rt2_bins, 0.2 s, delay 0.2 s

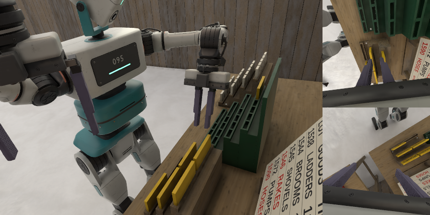R 390 -352 401, 0 0 -100, 52 86 0, 128. L 449 42 202, 5 -34 -94, 99 14 0, 24. Base. Camera 740 -436 612, -59 62 -52, 77 63 -13

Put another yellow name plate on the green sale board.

0 128 128 128 128 128 128 0 125 112 102 128 128 128 207 128 128 128
